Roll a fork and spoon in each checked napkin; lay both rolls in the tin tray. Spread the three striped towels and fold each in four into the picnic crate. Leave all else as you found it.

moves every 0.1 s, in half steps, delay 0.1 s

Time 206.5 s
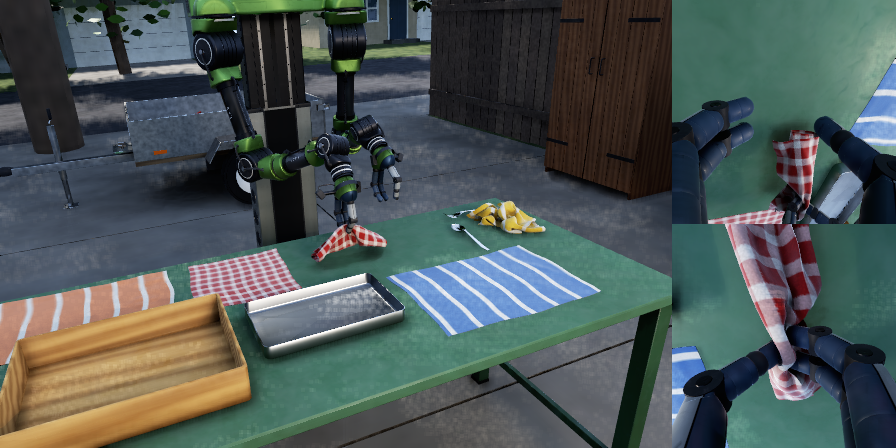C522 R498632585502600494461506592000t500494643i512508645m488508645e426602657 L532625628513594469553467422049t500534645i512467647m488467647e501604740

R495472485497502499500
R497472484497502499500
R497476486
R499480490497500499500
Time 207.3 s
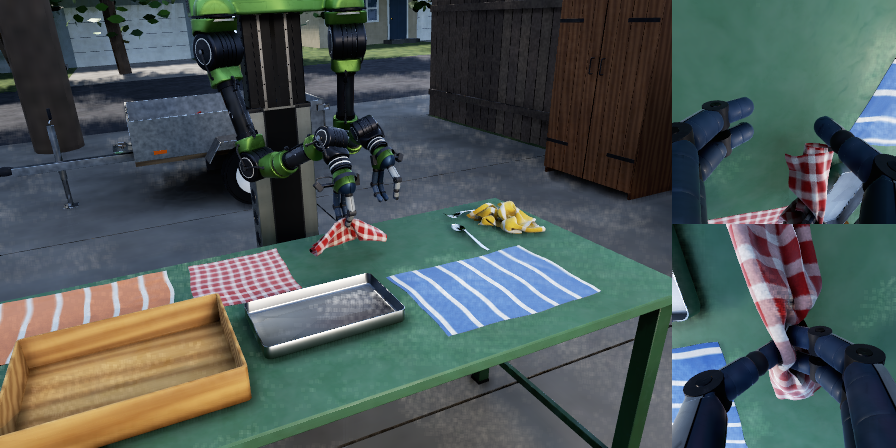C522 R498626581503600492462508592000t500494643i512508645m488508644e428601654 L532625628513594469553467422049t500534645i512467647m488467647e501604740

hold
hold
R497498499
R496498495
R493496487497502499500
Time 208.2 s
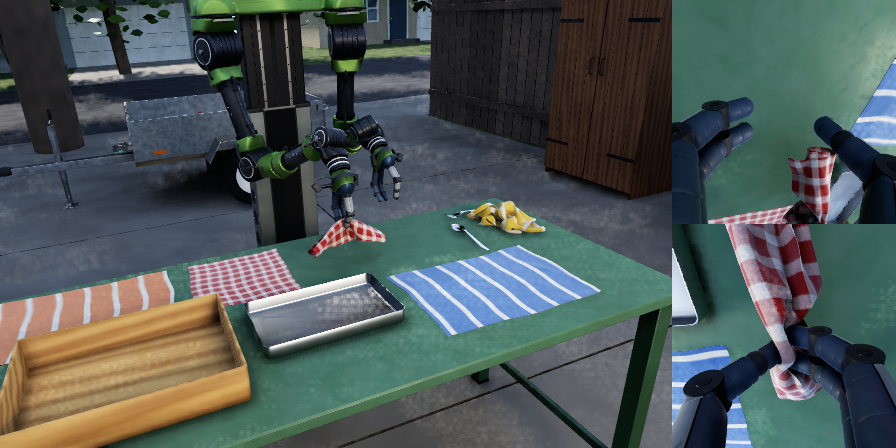C522 R497626578504600491463510592000t500494643i512508645m488508644e428601653 L532625628513594469553467422049t500534645i512467647m488467647e501604740

R478490442495504498500
R478490438493504498500
R476492437495504498500
R476494438495504498500
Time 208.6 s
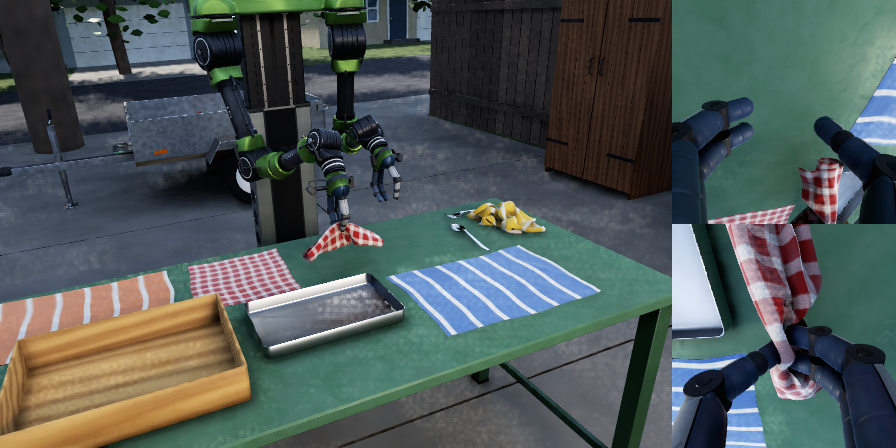C522 R493624569505599489465512593000t500494643i512508645m488508644e428600650 L532625628513594469553467422049t500534645i512467647m488467647e501604740

R476494437495502498500
R477494436495502498500
R478496438495502498500
R477496436495504498500
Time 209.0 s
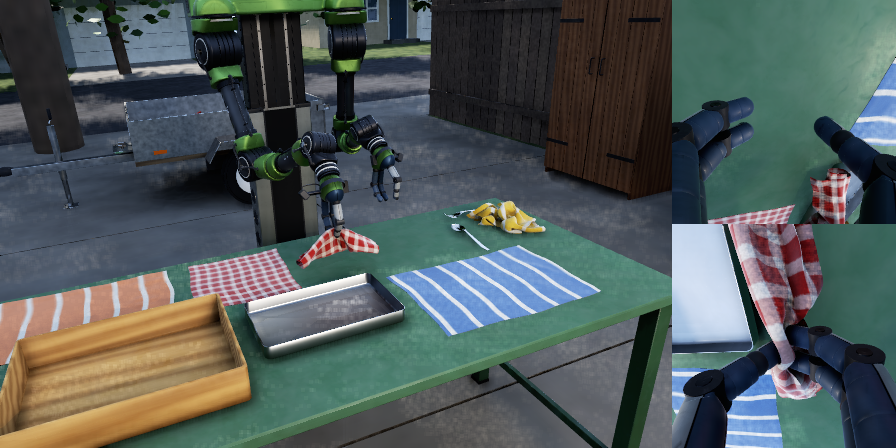C522 R490624558506599486466515593000t500494643i512508645m488508644e428598645 L532625628513594469552467422049t500534645i512467647m488467647e501604740

R477496434495504498500
R477498430493504498500
R477498428492502496500
R476500426
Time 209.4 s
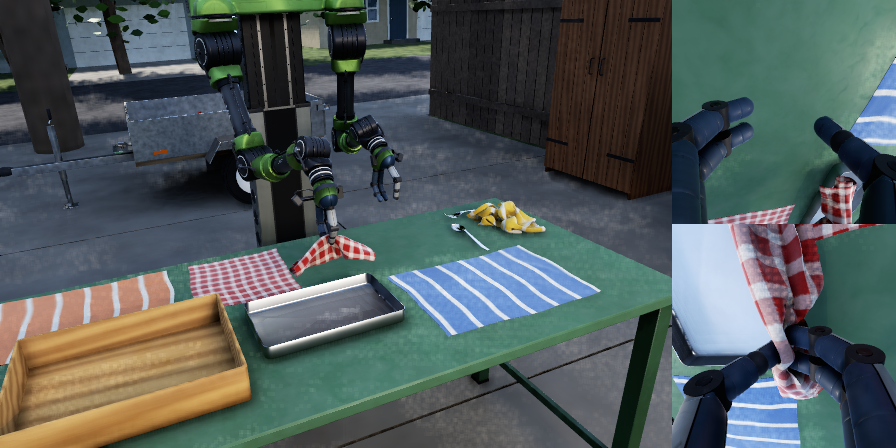C522 R486624547507598483468518593000t500494643i512508645m488508644e429596640 L532625628513594469552467422049t500534645i512467647m488467647e501604740

R475500424494502496500
R476502426495502498500
R477502428495504498500
R479504433495502498500
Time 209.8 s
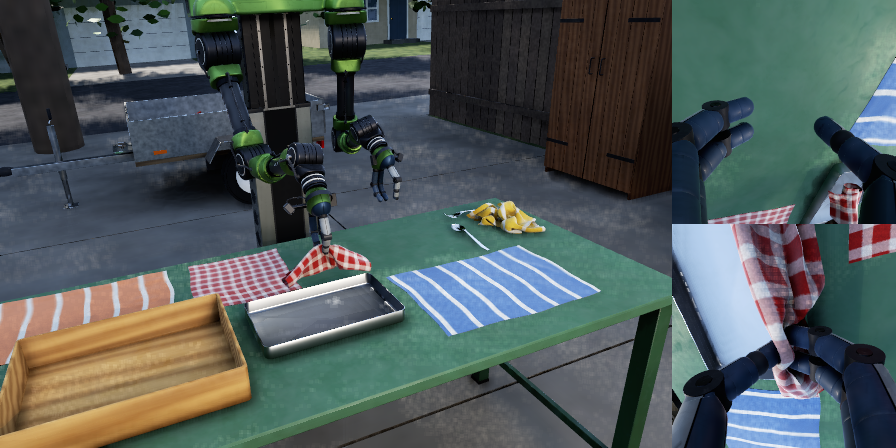C522 R483624534508598481470521593000t500494643i512508645m488508644e429593633 L532625628513594469552467422049t500534645i512467647m488467647e501604741

R483504438495502498500
R485504446
R488506453
R491514463
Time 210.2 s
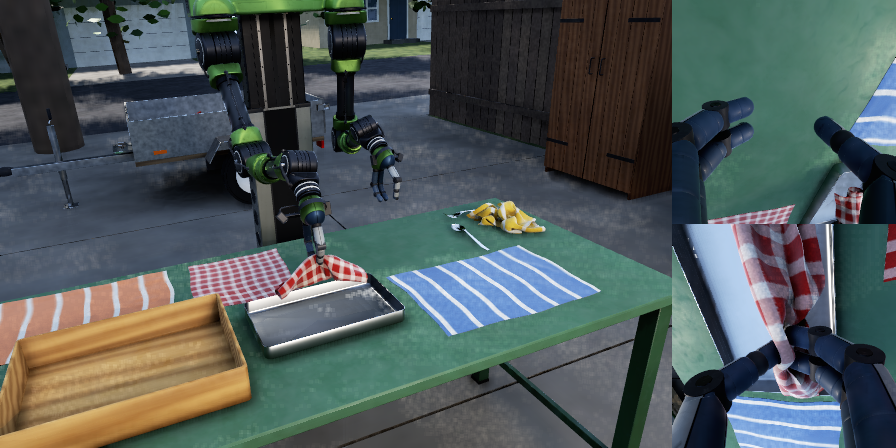C522 R480625523509597478471523593000t500494643i512508645m488508644e429589627 L532625628513594469552467422049t500534645i512467647m488467647e501604741

R494524470
R496536478
R497546484
R499546490
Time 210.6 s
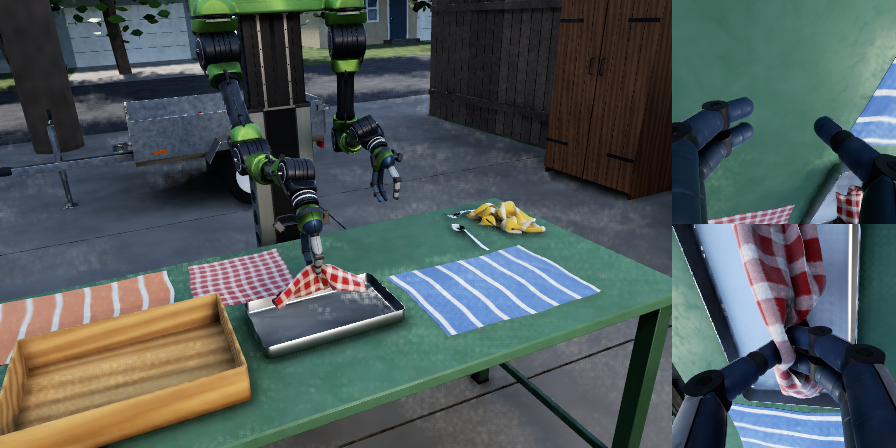C522 R479629517509597478471524593000t500494643i512508645m488508644e430586623 L532625628513594469552467422049t500534645i512467647m488467647e501604741

R498540494
R499528498
R498520501
hold
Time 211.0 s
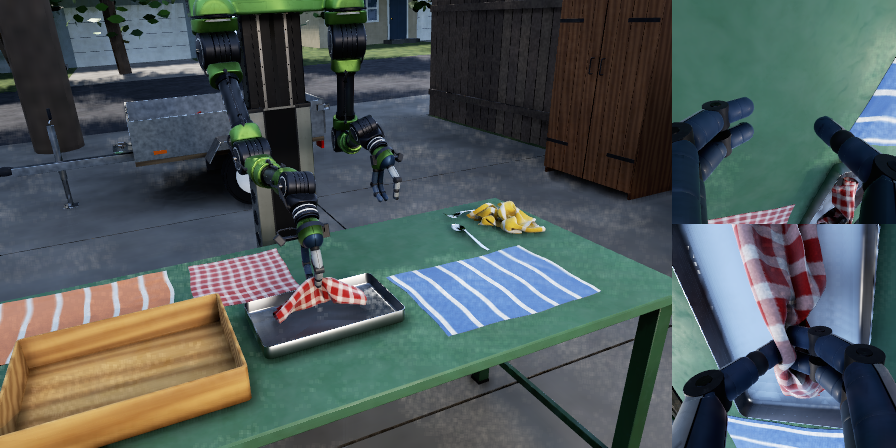C522 R478636515509597478471524593000t500494643i512508645m488508644e430585622 L532625628513594469552467422049t500534645i512467647m488467647e501604741

hold
hold
hold
R499500503
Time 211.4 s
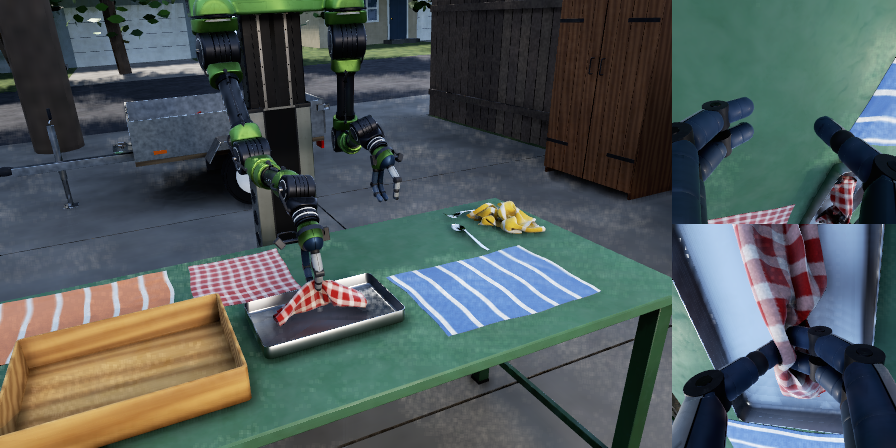C522 R478638515509597478471524593000t500494643i512508645m488508644e430585622 L532625628513594469552467422049t500534645i512467647m488467647e501604741

R498502505
R497506510
R496508512
R495512515
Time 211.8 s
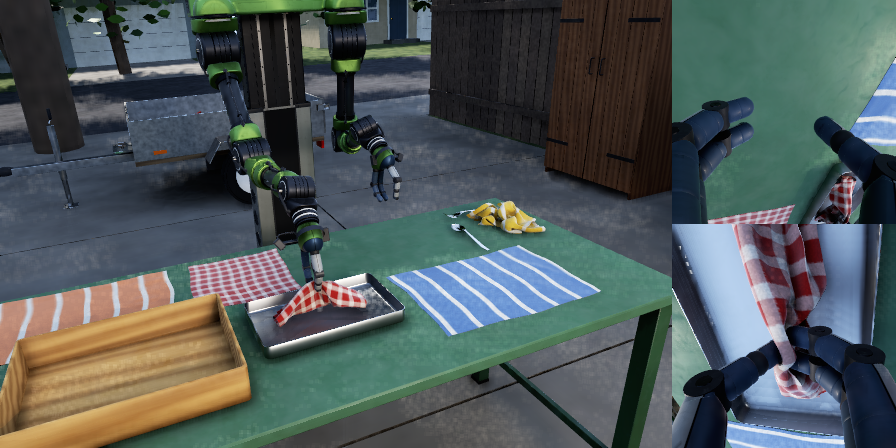C522 R478639516509597478471524593000t500494643i512508645m488508644e429586622 L532625628513594469552467422049t500534645i512467647m488467647e501604741

R495514515
R493516515
R493518515
R494518513
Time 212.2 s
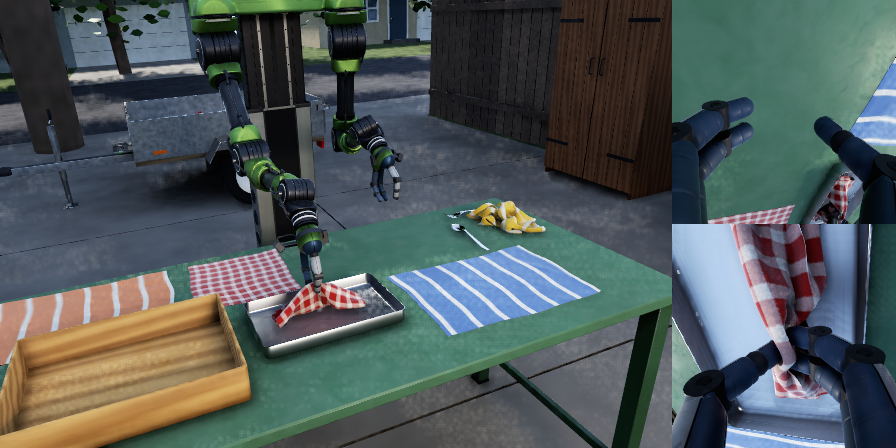C522 R477641518509597478471524593000t500494643i512508645m488508644e429587624 L532625628513594469552467422049t500534645i512468647m488467647e501604741

R496518512
R497518510
R498518507
R498518505
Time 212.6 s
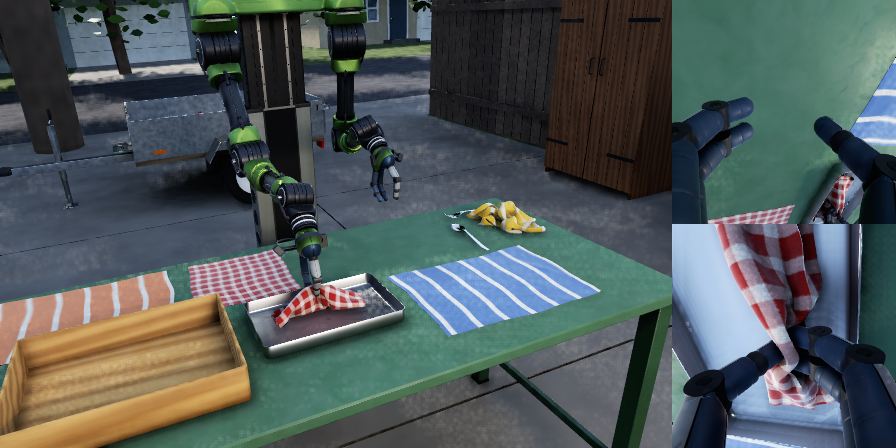C522 R477645520509597478471524593000t500494642i512508645m488508644e428589626 L532625628513594469552467422049t500534645i512467647m488467647e501604741

R498516505
R497514503
R499510503
hold
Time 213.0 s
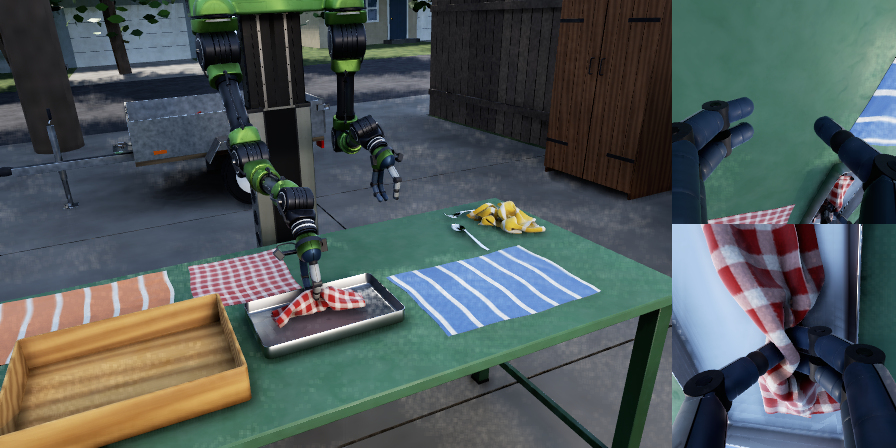C522 R476648520509597478471524593000t500494642i512508645m488508644e428589626 L532625628513594469552467422049t500534645i512467647m488467647e501604741

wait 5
Rt500507497i500494498m500494498
Rt500501500i500498500m500499500
R500498500t500490503i500508502m500508502
Rt500487503i500510502m500510502
Rt500487502i500510501m500510501
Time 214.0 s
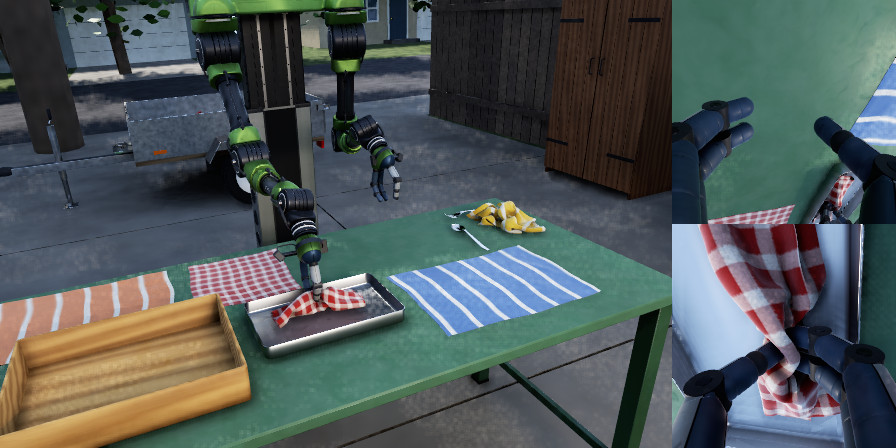C522 R477648520509597478471524593000t500492643i512509645m488509645e428589626 L532625628513594469552467422049t500534645i512467647m488467647e501604741

Rt500493501m500505501
Ri500502500
R498496501
Rt500497500i500504500m500504500
hold
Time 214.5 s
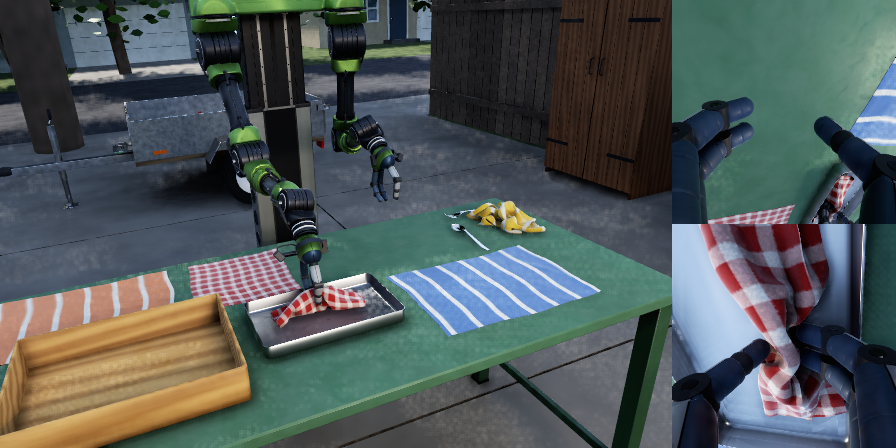C522 R477648520509597478471524593022t500480646i512519646m488519647e428589626 L532625628513594469552467422049t500534645i512467647m488467647e501604741

Ri500503500m500503500
hold
Rt500498500i500502500m500502500
hold
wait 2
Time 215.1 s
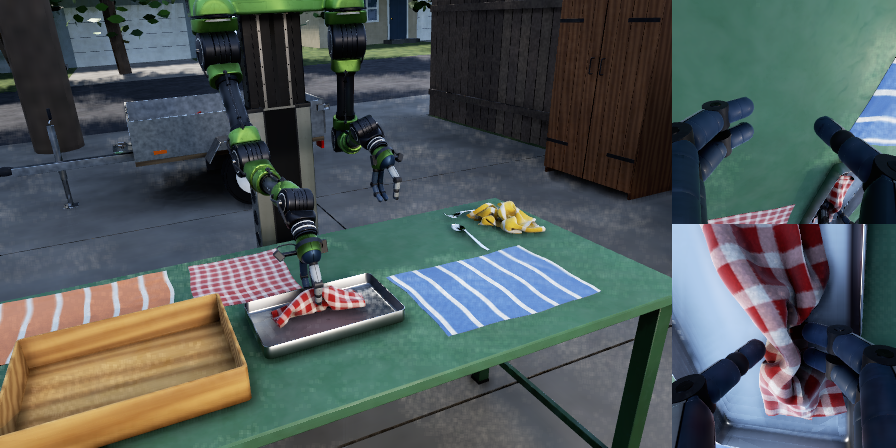C522 R477648520509597478471524593031t500476646i512524647m488524647e428589626 L532625628513594469552467422049t500534645i512467647m488467647e501604741

hold
R500498500
Rt500499500i500501500m500501500
R501496502
R499488503t500497500i500503500m500503500
R498476505
R498466505t500496500i500504500m500504500
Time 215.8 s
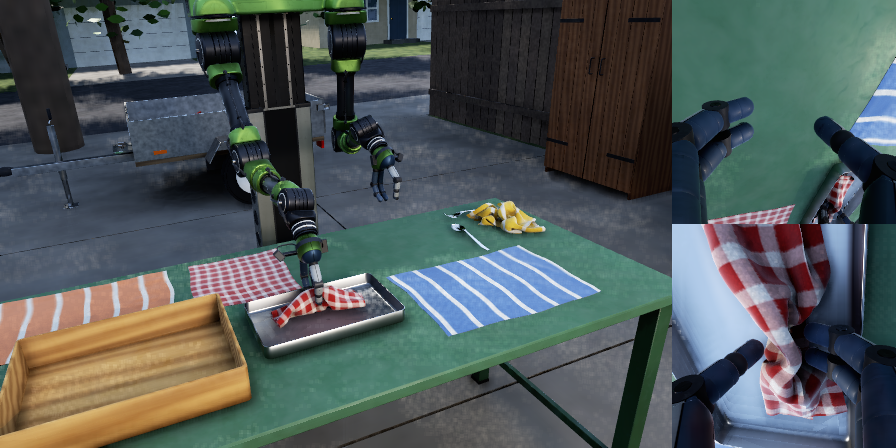C522 R477647520509597478471524593033t500474646i512525647m488525647e428589625 L532625628513594469552467422049t500534645i512468647m488467647e501604741

R496460508
R498456511t500497500
R497454516
R500452523500502500500i500501500m500501500
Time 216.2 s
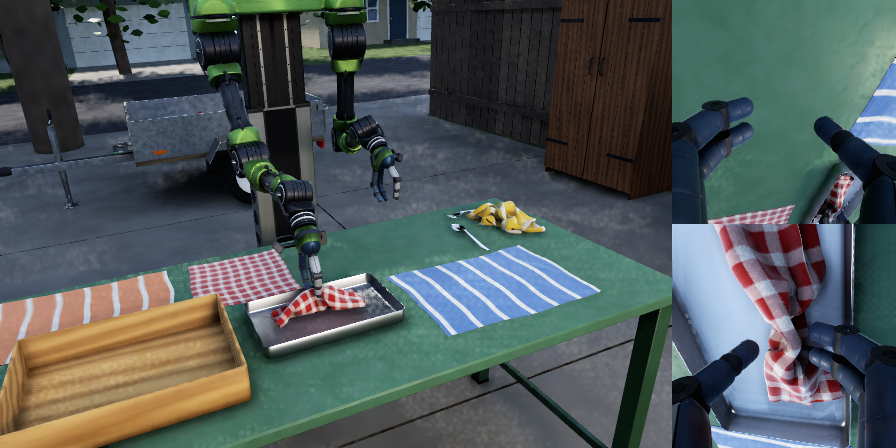C522 R476642521509597478471524593041t500470646i512528647m488528647e427590627 L532625628513594469552467422049t500534645i512468647m488467647e501604741

R501452532i500501500
R501450538
R500448542500502500500
R500456536
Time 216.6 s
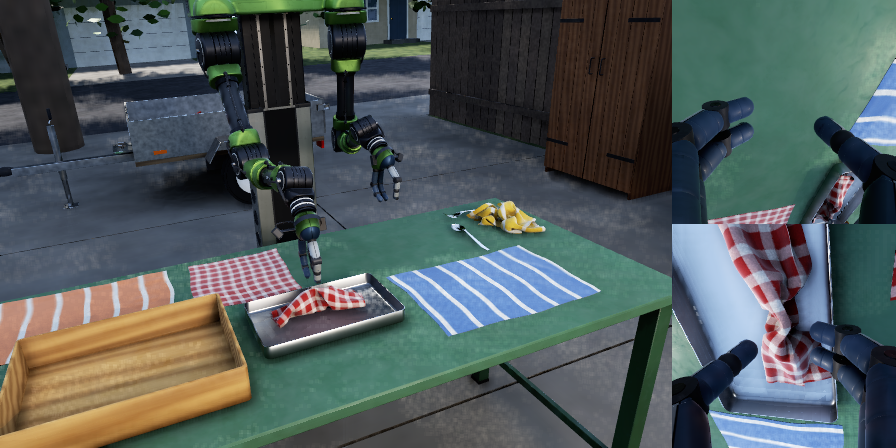C522 R477634525509597477472524593043t500469646i512529647m488529647e427592630 L532625628513594469552467422049t500534645i512467647m488467647e501604741

R500472523
hold
hold
hold
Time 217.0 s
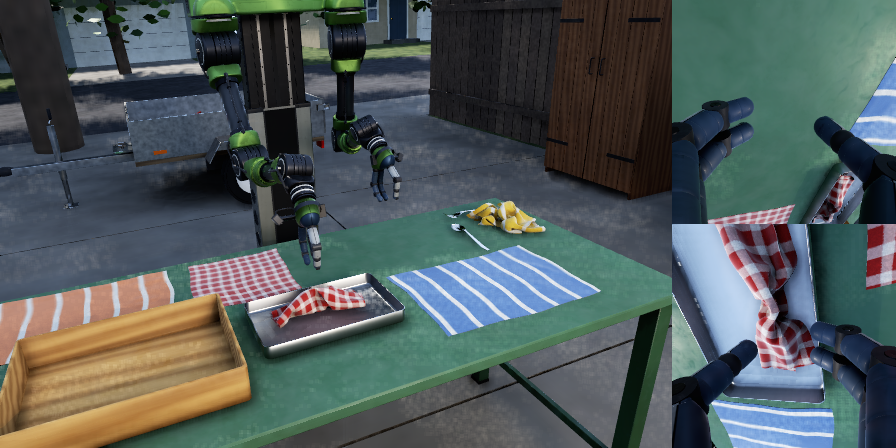C522 R477628529509597477473524593043t500469646i512529647m488529647e426594633 L532625628513594469552467422049t500534645i512467647m488467647e501604741

hold
B500505500
B499513500
B498523500
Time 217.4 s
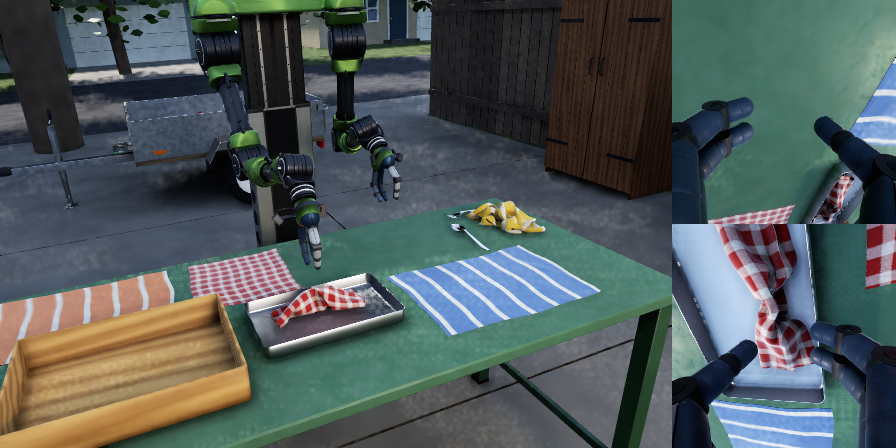C522 R477629529509597478473524593043t500469646i512529647m488529647e427594633 L532625628513594469552467422049t500534645i512467647m488467647e501604741

B497532501
R506496506 B497540501
B496548501
B495555501
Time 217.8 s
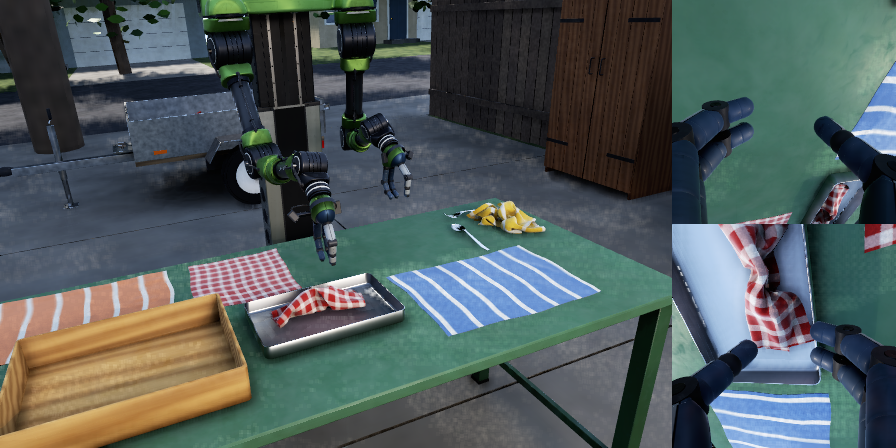C522 R488629535509597478473524593043t500469646i512529647m488529647e438594639 L543625634513594469553467422049t500534645i512467647m488467647e512604746

B495561501
B495565501
B495568501
B494570501
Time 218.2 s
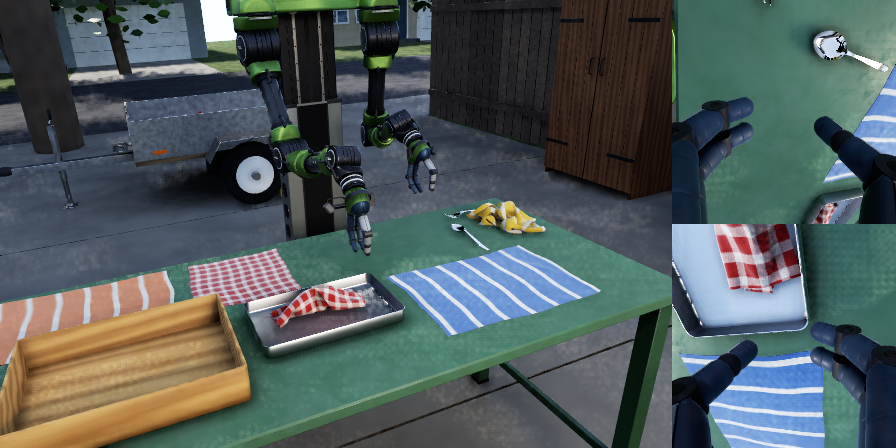C522 R510628546509597478472524593043t500469646i512529647m488529647e460594650 L566625645513594469553467422049t500534645i512467647m488467647e534604757

B494571501
B494571501
B494569501
B494565501
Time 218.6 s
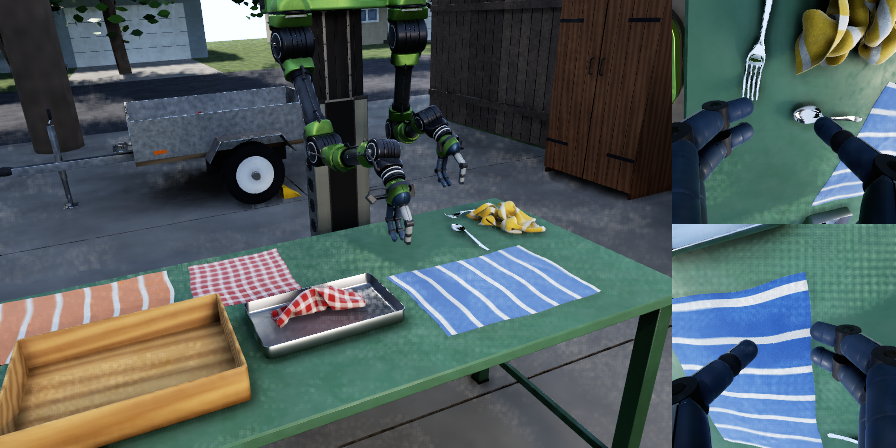C522 R538628560509597478472524593043t500469646i512529647m488529647e486594663 L593625659513594469553467422049t500534645i512467647m488467647e560604771

B495561501
B496555501
B496548501
B497540501
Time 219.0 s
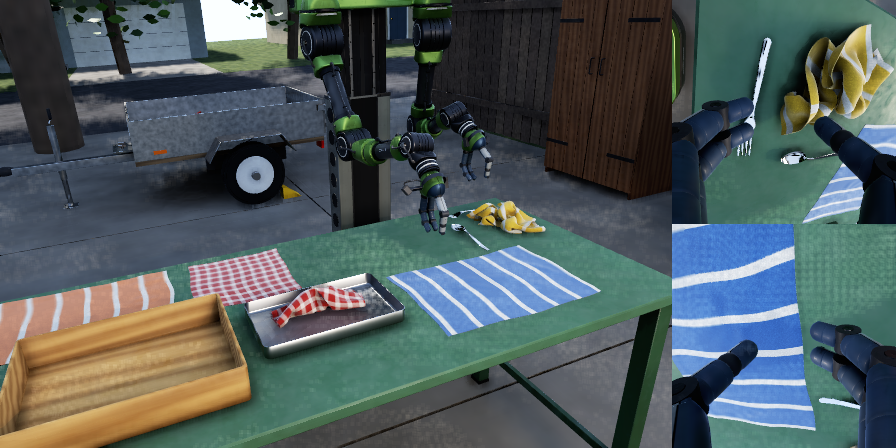C522 R561628572509597478472524593043t500469646i512529647m488529647e509594674 L616625671513594469553467422049t500534645i512467647m488467647e583604783

B497532500
B498523500
B499513500
hold
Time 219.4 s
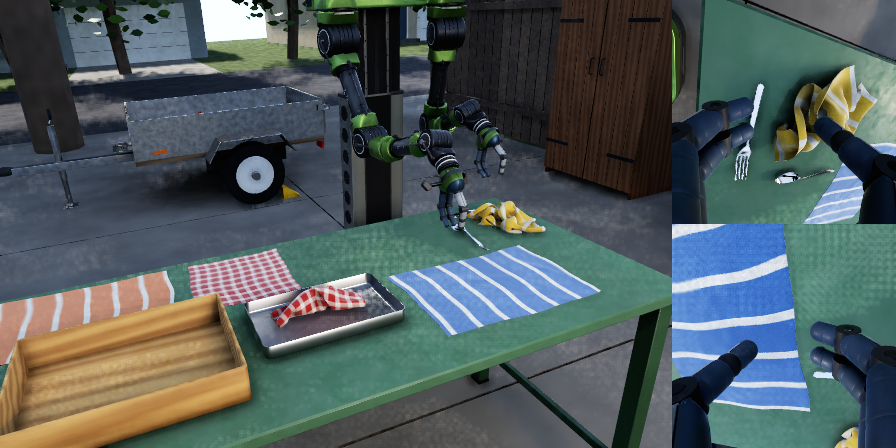C522 R574628578509597478472524593043t500469646i512529647m488529647e522594681 L629625677513594469553467422049t500534645i512467647m488467647e596604789

hold
hold
hold
hold
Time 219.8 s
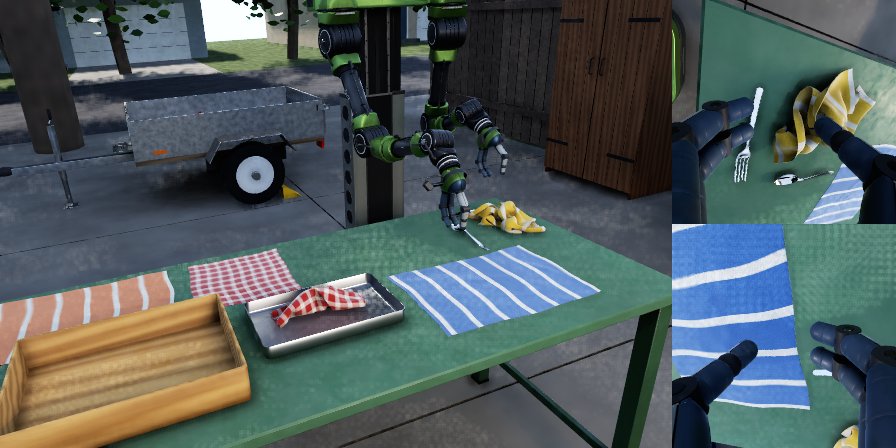C522 R574629578509597478472524593043t500469646i512529647m488529647e523594681 L629625677513594469553467422049t500534645i512467647m488467647e597604790

hold
hold
hold
hold
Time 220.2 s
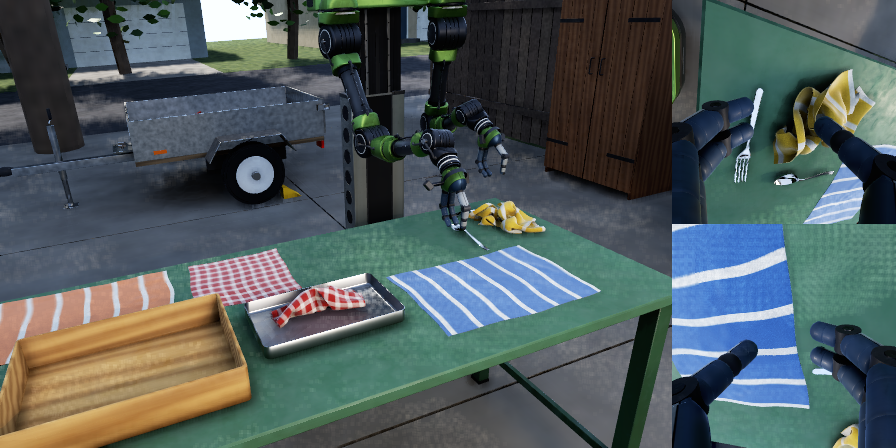C522 R575628578509597478472524593043t500469646i512529647m488529647e523594681 L629625678513594469553467422049t500534645i512467647m488467647e597604790

hold
hold
hold
R500498506500504500500 L498500501
R502500512502508499500 L495502498502502499500t500499500i500501500m500501500
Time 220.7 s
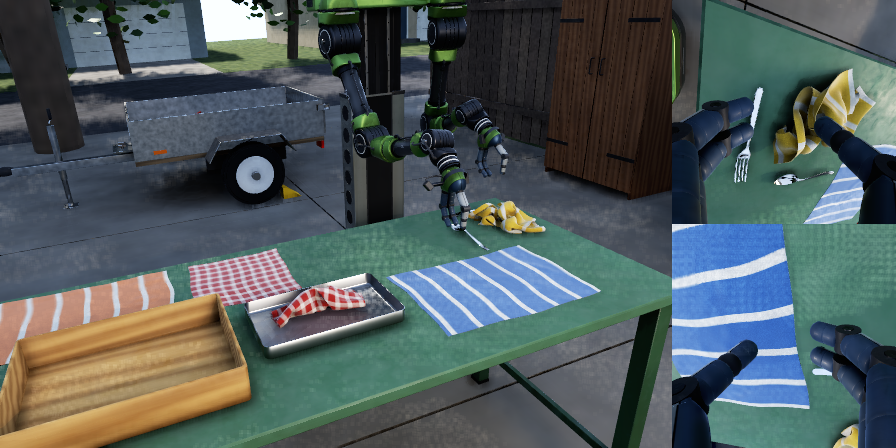C522 R575628578509597478472524593043t500469646i512529647m488529647e523594681 L629625677513594469553467422049t500534645i512468647m488467647e597604790

R507502521503516497500 L490506495504504501500
R510504528505522496500t500501500i500499500m500499500 L485508493507504502500i500501500
R513504536507530495500 L480512490507506502500t500496499i500503499m500503499
R515504541509536495500 L476514487509506501500t500498500i500502500m500502500
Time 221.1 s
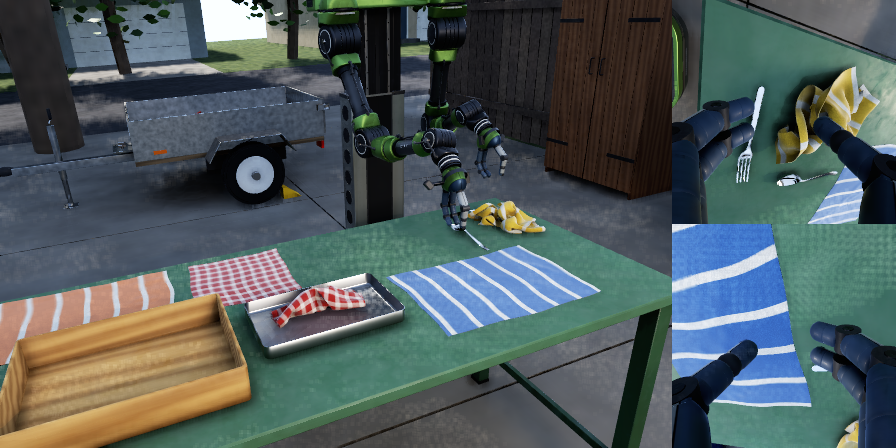C522 R576629581509597479479523595043t500469646i512529647m488529647e524594683 L628626677512595470552468421048t500533645i512468647m488468647e597604788

R517504543509538495500t500501500i500499500 L476516487509506501500t500496500i500503500m500504500
R517506543509540497500m500499500 L476516487510506503500t500499500m500502500
R517508543509538497500t500501500i500499500 L476516487510506503500t500496500i500503500m500503500
R517508541509540497500t500501500 L476514487510506503500t500499500i500501500m500501500
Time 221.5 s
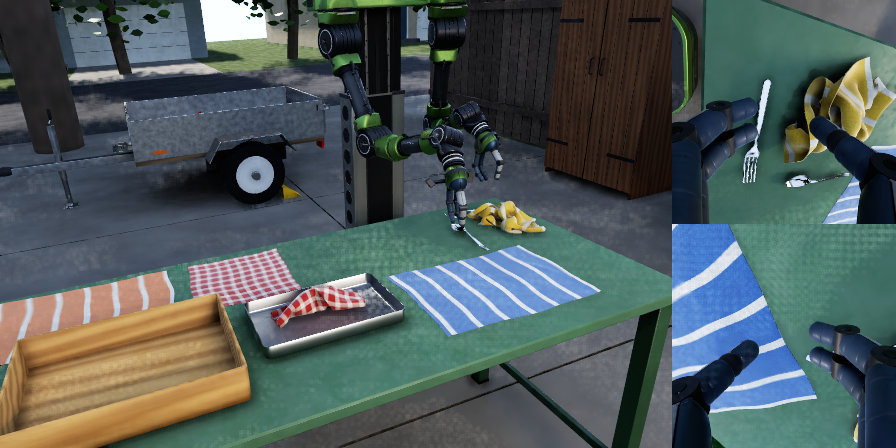C522 R578630587507598482499518598041t500471646i512528647m488528647e526595685 L624628674511596475550473418041t500530645i512471646m488471646e599605785

R516508539509540497500t500501500i500499500m500499500 L476516487510506503500t500497500i500502500m500502500
R518508538509540497500t500501500 L476516487510506503500t500500501i500500501m500501500
R515510537509538497500t500505499i500497499m500496499 L477516489510506503500i500501500
R517510536508538497500t500501500i500499500m500499500 L476516487510506503500t500499500
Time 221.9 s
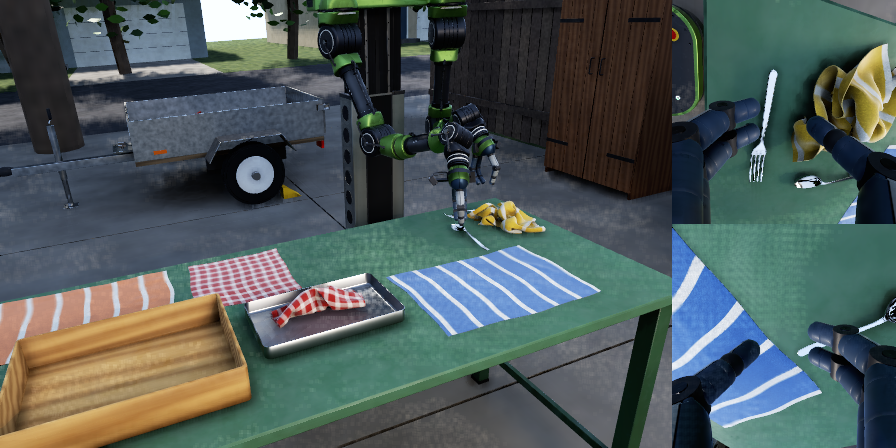C522 R581632594506599486522513597039t500472646i512527647m488527647e529594686 L621631672508598480547479415037t500527645i512473646m488473646e600606781

R515512535508538499500t500504499i500497499m500497499 L477516489508506504500t500499500
R516512533508540499500t500501500i500501500m500500501 L477518489508506504500t500498499
R516512533508540499500t500500501i500499500m500499500 L477516489508506504500t500496499i500503500m500503500
R515510531508540499500t500499500i500501500 L477516489509506501500t500499500i500499500m500499500
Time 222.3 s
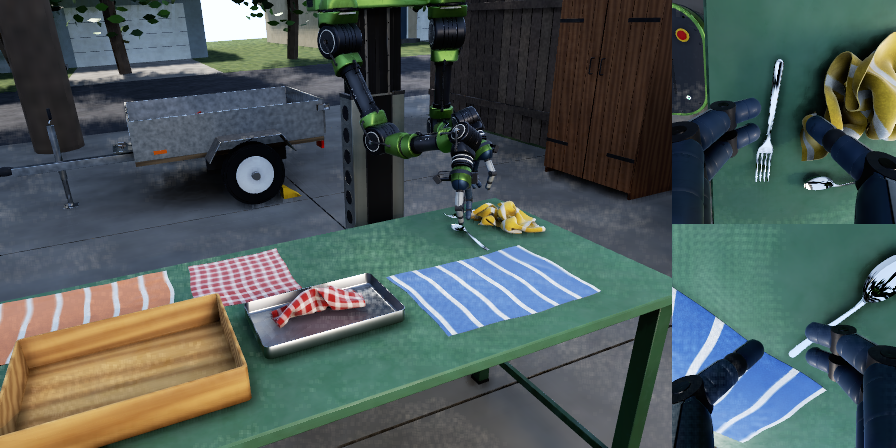C522 R584634600504599489543508590033t500475645i512525646m488525646e533593686 L617634670506599485545484412036t500527646i512473646m488473646e601606777

R515512531508540499500i500498501 L477518489509504501500t500497500i500502500m500502500
R514514529508540499500t500501500m500499500 L477518489510504503500t500500501
R514514529506538500500t500504499i500499500m500497499 L477518489508504504500t500497499i500503499m500503499
R514516529506538500500t500501500i500498500m500498500 L478516491508504504500t500501500i500502500m500502500
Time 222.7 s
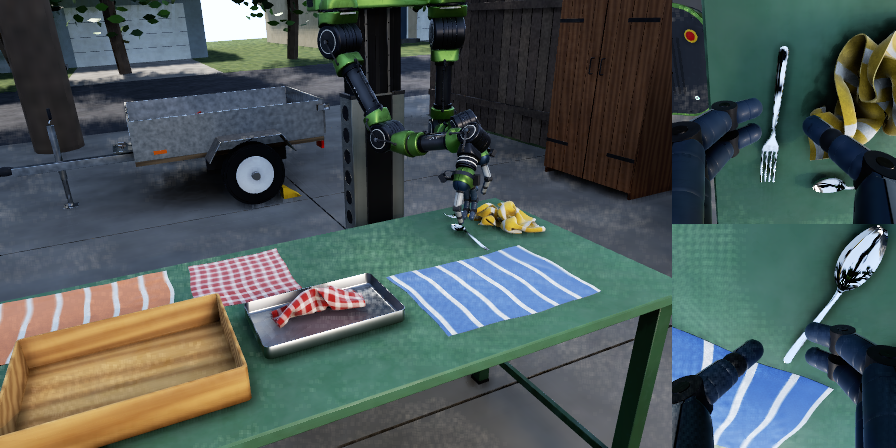C522 R587636605503600492563504578033t500474645i512525647m488525647e537590685 L613637668505599490542489410032t500524645i512475646m488475646e601607773

R514516527506538500500m500499500 L478518491508504504500
R514516527506540500500i500499500 L480518490508504504500t500501501i500501501m500501501
R513518525507540502500t500504499i500497499m500498499 L480520490508504504500t500497500i500501500m500501500
R513516525507540502500t500501500i500499500m500499500 L480518490507504502500t500499500m500501500
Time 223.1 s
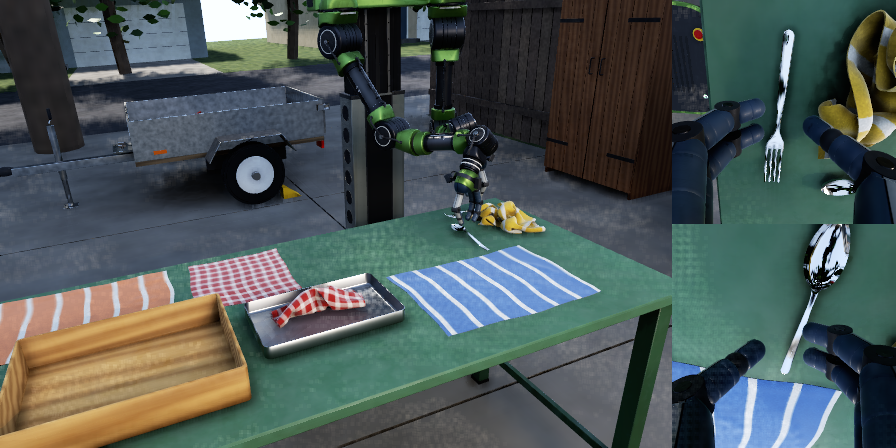C522 R589639609502600495578502562030t500476645i512523647m488523646e541587683 L610640667502600494541494409031t500524645i512477646m488477646e601607770

R512516521507538502500t500503499i500497499m500498499 L480516492507504502500i500501500
R511514519504534501500t500499501i500500501m500500501 L481514494505504502500
R507512514504526501500 L486512496505502502500
R506508511503518501500 L490508497
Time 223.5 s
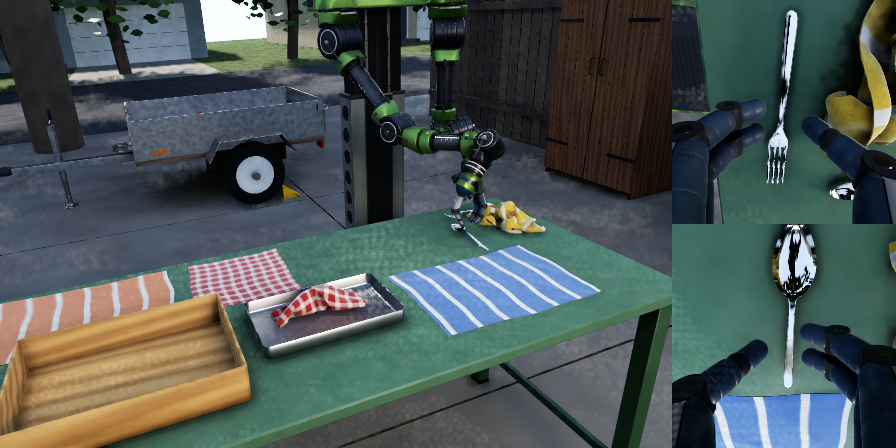C522 R592642613500600499590500543026t500478645i512521646m488522646e545583681 L607644665501600498538498408029t500523645i512477646m488477646e601607767

L493504498
hold
hold
hold
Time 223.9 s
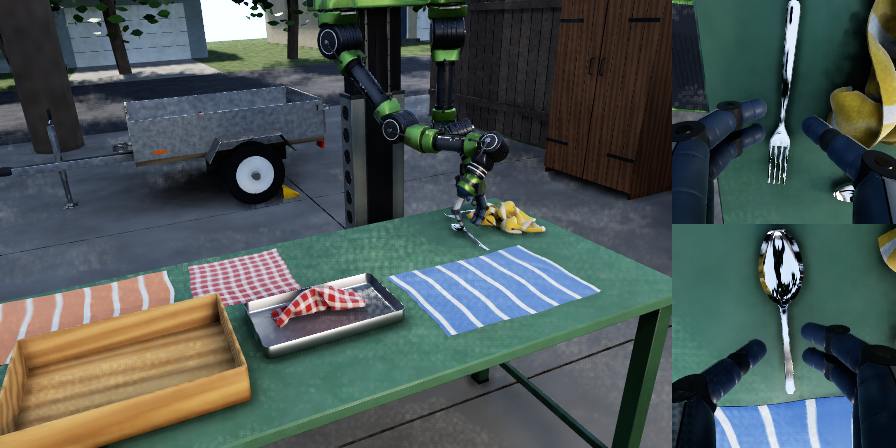C522 R593643614499600500593501536028t500477646i512522647m488522647e546582679 L606645665500600500538500408029t500523645i512478646m488477646e601607765

R498506501t500501500i500499500m500499500 L498504501t500499500
R498512501i500498499 L496512501t500496499i500503499m500503499
R496520501t500505499i500496499m500496499 L497518503t500498500i500502500m500502500
R497522503t500501500i500498500m500499500 L495522504t500497499i500503499m500502499
R497524503t500504499i500497499m500497499 L494522502t500499501i500501501m500502501
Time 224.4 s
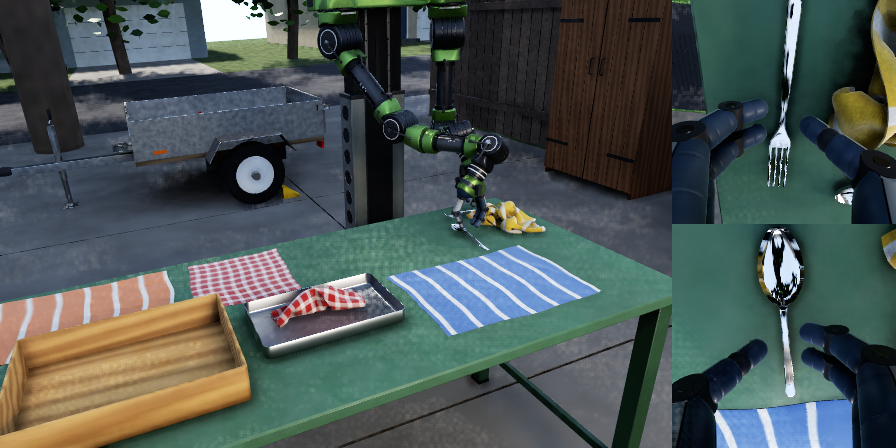C522 R593645614499600500593501536025t500478646i512520647m488521647e547581679 L605646665500600500538500408025t500521645i512479646m488479646e601607766

R499522503t500501500i500499500m500499500 L494522502500502500500t500497500i500502500m500502500
R498520501 L496520501t500500501
R498518501i500501500 L498518501t500496499i500503499m500502499
R498516501i500500501m500499500 L498516501t500501500i500501500m500501500
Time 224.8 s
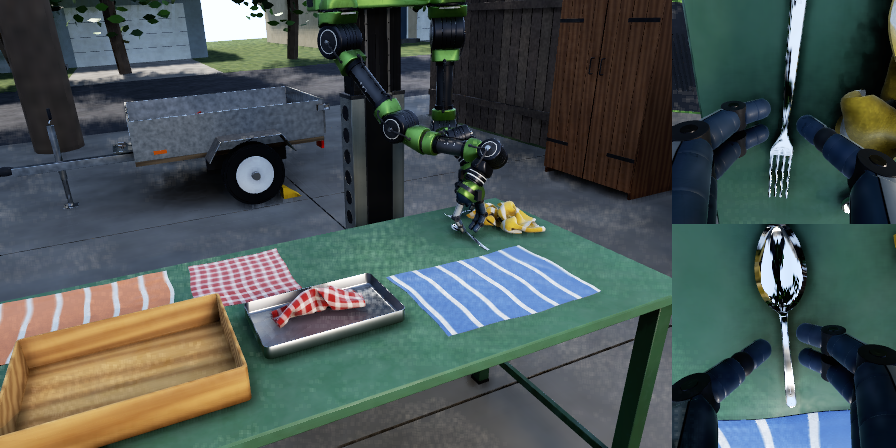C522 R592649614499600500593501536021t500481645i512518646m488519646e547581679 L605650665500600500538500407021t500519645i512481646m488481646e601607767

R498514501 L499516503
R499512503i500499500 L499512503
R499508503 L499508503
L498504501
